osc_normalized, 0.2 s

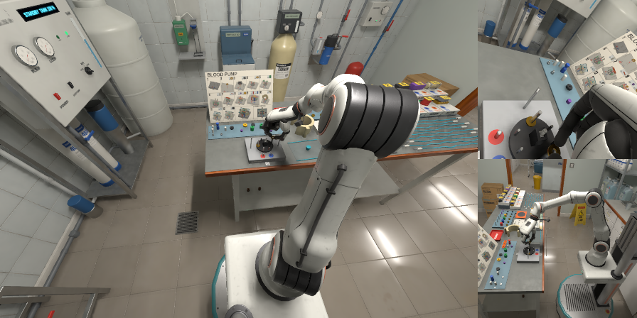R 615 -101 97, 0 0 -100, 67 74 0, 4, tips 24 47 155, 25 82 158, 9 64 89, -14 60 79, -31 59 72. Base. Camera 18 147 671, 63 -7 -77, -11 -99 0

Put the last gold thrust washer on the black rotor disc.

[0.003, 0.008, -0.028, 0.005, -0.022, 0.000, 1.00, 0.000, 0.000, 0.000, 0.000, 0.000, 0.000, 0.000, 0.000, 0.000, 0.000, 0.000, 0.000, 0.000, 0.000, 0.000, 0.000, 0.000, 0.000]
